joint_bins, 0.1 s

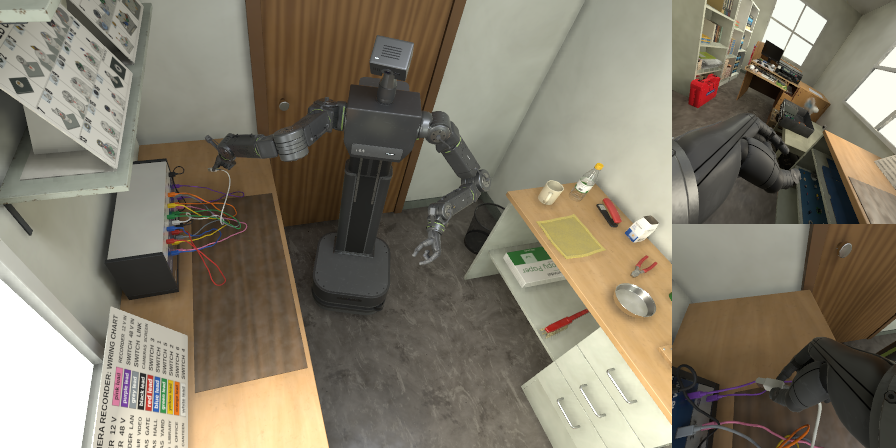R joints 106 10 110 115 -111 -33 98, 191 -623 221, 21 -58 -79, -91 18 -38, 3, tips 13 28 104, 13 48 105, 6 38 53, -9 35 47, -18 35 43. L joints -1 47 -21 128 3 -43 125, 497 180 204, 57 -74 -37, -76 -64 11, 13, tips 13 -21 104, 13 -57 105, 5 -36 63, -8 -34 55, -18 -33 50. Torso joints 808. Base. Camera 1311 -113 1282, -65 -1 -76, -10 99 8

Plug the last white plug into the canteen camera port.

129 129 128 129 129 129 126 0 128 128 128 128 128 128 128 128 128 128 128 128 128 128 128 127 128 129 129 127 128 128 42 128 128 128 128 128 128 128 128 128 128 128 128 128 128 128 128 128 128 128
